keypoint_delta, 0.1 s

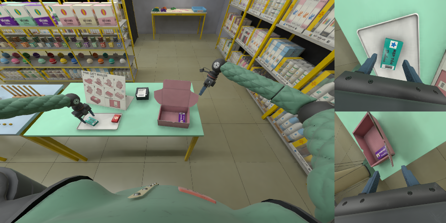R 259 557 651, -37 91 -18, 39 32 86, 61. L -637 734 535, 0 100 0, 45 0 89, 72. Base. Head 6 50. Camera 792, 0 77 64, 100 0 0

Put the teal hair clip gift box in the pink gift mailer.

R500500500 L502500501500500500500500500 B500500500
